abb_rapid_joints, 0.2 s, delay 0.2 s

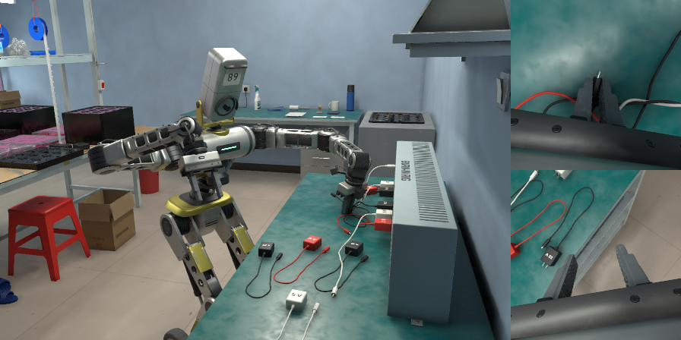R joints 127 75 -101 116 84 -88 52, 450 -351 205, 53 -11 -84, -20 -98 0, 54. L joints 90 32 -93 66 98 -100 -150, 509 220 14, -26 3 -97, 9 100 1, 11. Torso joints 277. Base. Camera 1405 -1051 605, -71 65 -27, 68 73 -3
T_ROB_R: MoveAbsJ [127.0,74.7,-101.0,116.3,83.7,-87.7,51.8], vmax, fine, tool0;
T_ROB_R: g_MoveTo 53.8;
T_ROB_L: MoveAbsJ [89.8,31.6,-92.8,66.1,98.1,-100.4,-150.2], vmax, fine, tool0;
T_ROB_L: g_MoveTo 10.9;
Set_torso [277.5];
Set_base [0.0,0.0,0.0];

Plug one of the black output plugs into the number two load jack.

T_ROB_L: MoveAbsJ [90.6,33.6,-92.3,70.0,98.6,-101.1,-148.2], vmax, fine, tool0;
T_ROB_L: g_MoveTo 0.0;
Set_base [-0.1,0.0,0.0];
